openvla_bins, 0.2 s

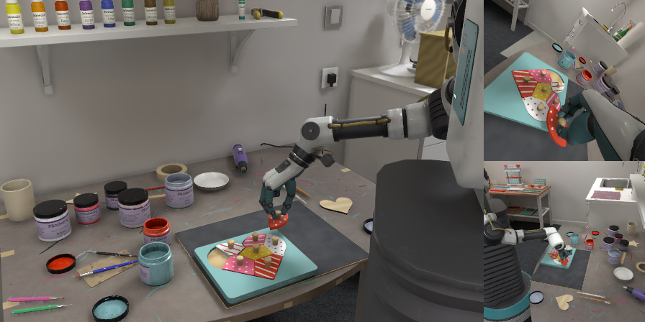R 95 131 1171, 1 92 39, -96 11 -24, 11, tips 14 34 124, 23 60 126, 6 60 126, -10 40 63, -22 39 57. Base. Camera 675, -1 -92 -40

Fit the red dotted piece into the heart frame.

120 130 123 129 156 139 0 128 128 128 128 128 128 128 128 128 128 128 128 128 128 128 128 128 128
